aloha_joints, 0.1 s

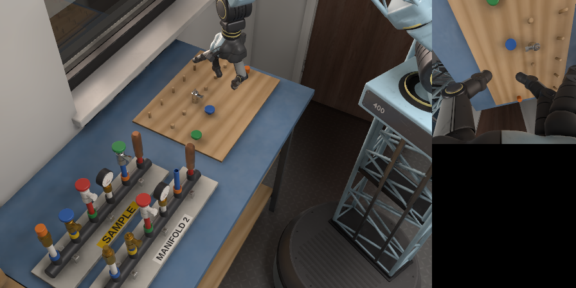R joints 47 43 -24 116 38 26 -16, 296 -543 161, 1 -4 -100, 13 -99 4, 50, tips 0 -38 176, 30 125 157, 0 35 178, -30 125 157. Torso joints 710. Base. Camera 1024 362 1154, -40 -52 -75, -81 59 2
[0.818, 0.752, -0.417, 2.025, 0.657, 0.452, -0.282, 0.33, 0.000, -0.038, 0.176, 0.030, 0.125, 0.157, 0.000, 0.035, 0.178, -0.030, 0.125, 0.157, 0.710, 0.000, 0.000, 0.000]

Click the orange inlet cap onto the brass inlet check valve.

[0.909, 0.784, -0.412, 1.999, 0.681, 0.445, -0.360, 0.32, 0.000, -0.038, 0.176, 0.030, 0.124, 0.157, 0.000, 0.035, 0.178, -0.030, 0.124, 0.158, 0.710, 0.000, 0.000, 0.000]
